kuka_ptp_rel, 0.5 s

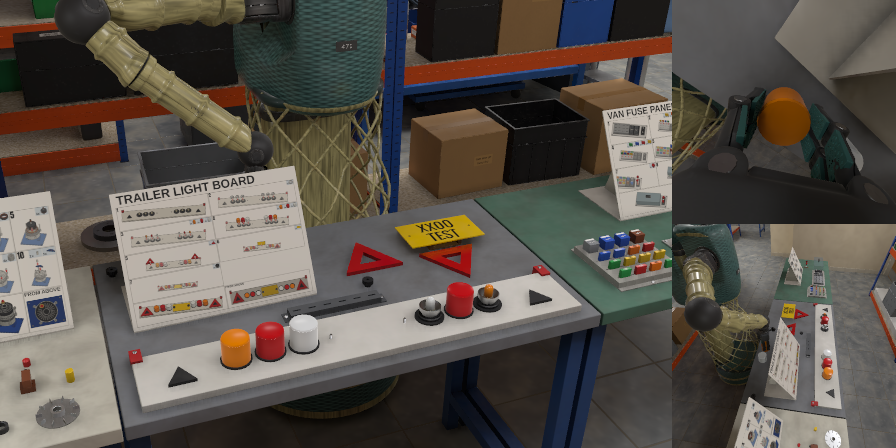R joints 109 61 26 133 -120 -50 55, 437 -329 43, 0 0 -100, 39 -92 0, 57. Torso joints 813. Base. Camera 2150 -791 1058, -81 32 -49, 36 93 1

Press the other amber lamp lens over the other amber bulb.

PTP_REL {A1 3.53, A2 -1.09, A3 0.12, A4 1.91, A5 3.30, A6 -1.26, A7 -2.11}
GRIP(45.1)
